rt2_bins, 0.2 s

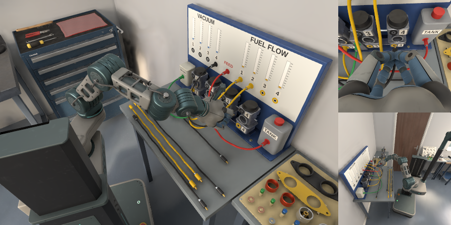R -40 -619 164, 21 -71 -67, -81 26 -53, 4, tips 0 -9 159, 10 0 160, 0 14 158, -13 0 159. Base. Camera -591 -283 800, 70 -14 -70, -26 -96 -7

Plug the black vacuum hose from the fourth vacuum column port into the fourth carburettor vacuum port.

0 134 112 123 123 129 133 255 128 128 128 128 128 128 128 128 128 128 128 128 128 128 128
